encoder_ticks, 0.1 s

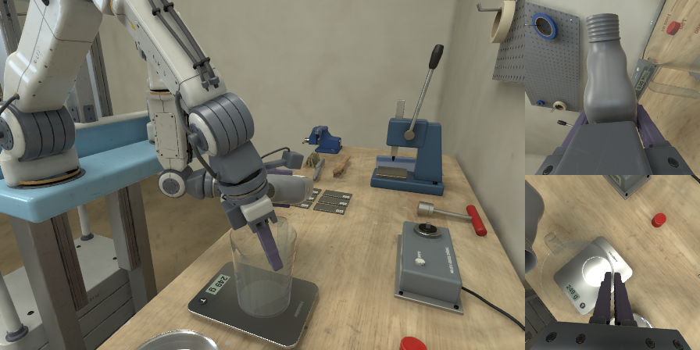R joints 3 37 105 32 32 107, 756 -137 144, 18 27 -94, 70 -71 -7, 5. L joints -48 54 131 67 -88 -67, 707 45 195, 94 33 -7, 4 -31 -95, 57. Torso joints 819. Camera 917 -527 438, -40 86 -33, 91 42 -1
2077,2465,3247,2415,2411,3263,5,1502,2660,3541,2811,1045,1281,57,819

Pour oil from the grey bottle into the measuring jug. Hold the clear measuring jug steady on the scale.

2077,2466,3247,2415,2411,3262,6,1502,2660,3540,2813,1043,1262,47,819
